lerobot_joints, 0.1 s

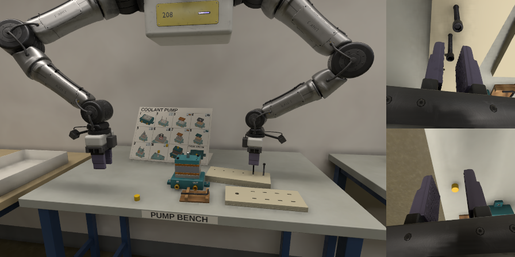R joints 46 53 -118 113 27 -53 -4, 219 -271 990, 0 0 -100, -100 -8 0, 34. L joints 20 49 -120 111 -4 -59 10, 21 255 943, 0 0 -100, 98 -19 0, 19. Torso joints 707. Base. Camera 817 111 1240, -97 -13 -21, -13 99 -1
{"right_j1.pos": 45.8, "right_j2.pos": 52.6, "right_j3.pos": -118.3, "right_j4.pos": 112.7, "right_j5.pos": 27.5, "right_j6.pos": -53.1, "right_j7.pos": -4.0, "right_grip.pos": 36, "left_j1.pos": 20.2, "left_j2.pos": 49.2, "left_j3.pos": -120.0, "left_j4.pos": 111.0, "left_j5.pos": -3.7, "left_j6.pos": -58.8, "left_j7.pos": 9.9, "left_grip.pos": 20, "t1.pos": 707.1, "forward.pos": 0.0, "left.pos": 0.0, "turn_left.pos": 0.0}

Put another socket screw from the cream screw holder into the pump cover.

{"right_j1.pos": 45.8, "right_j2.pos": 52.6, "right_j3.pos": -118.3, "right_j4.pos": 112.7, "right_j5.pos": 27.5, "right_j6.pos": -53.1, "right_j7.pos": -4.0, "right_grip.pos": 36, "left_j1.pos": 20.2, "left_j2.pos": 49.2, "left_j3.pos": -120.0, "left_j4.pos": 111.0, "left_j5.pos": -3.7, "left_j6.pos": -58.8, "left_j7.pos": 9.9, "left_grip.pos": 0, "t1.pos": 707.1, "forward.pos": 0.0, "left.pos": 0.1, "turn_left.pos": 0.0}
